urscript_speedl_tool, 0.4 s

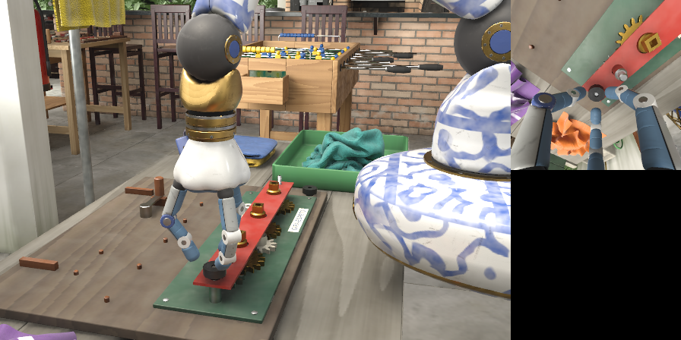R -52 303 624, 0 100 -1, 100 0 -3, 34, tips 0 -25 146, 21 12 146, -22 13 146. Base. Camera 397, 0 30 95, 100 0 0

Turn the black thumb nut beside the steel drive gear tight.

speedl(in_tool([0.001, 0.000, 0.039, 0.00, 0.00, -2.08]), a=5)
rq_move(195)
set_thumb([0.000, 0.000, 0.000])
set_index([0.000, 0.000, 0.000])
set_middle([0.000, 0.000, 0.000])
set_base([0.000, 0.000, 0.000])
